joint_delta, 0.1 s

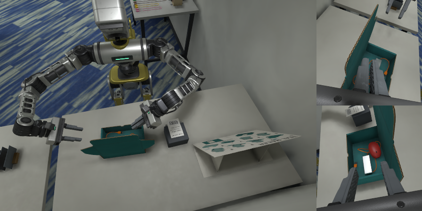R joints 83 55 -68 75 129 -85 -65, 508 -224 248, 1 78 -63, 100 -3 -2, 41. L joints 85 33 -60 82 109 -73 -30, 531 40 307, 14 -77 -62, -98 -19 2, 4. Torso joints 418. Base. Camera 863 99 979, -53 7 -84, 14 99 0

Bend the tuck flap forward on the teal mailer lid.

R499416509359499468437496 L508468531407548438374496 B500500500
